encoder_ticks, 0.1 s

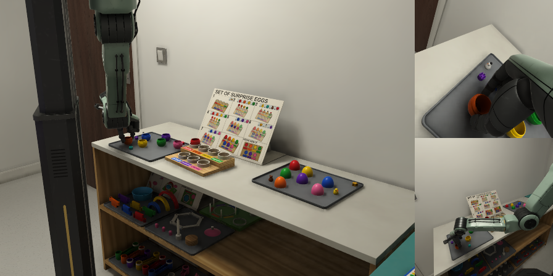R joints -94 25 70 -29 -72 53, 120 650 799, 0 0 -100, 72 69 0, 24, tips 20 26 149, 20 85 150, 8 52 87, -13 48 77. Torso joints 668. Camera 45 -1455 1468, 21 93 -31, 97 -23 -1
983,2336,2849,1721,1229,2649,24,20,26,149,20,85,150,8,52,87,-13,48,77,668

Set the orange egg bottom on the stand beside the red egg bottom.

985,2333,2875,1725,1210,2636,9,21,41,146,22,71,147,8,52,83,-13,48,73,668
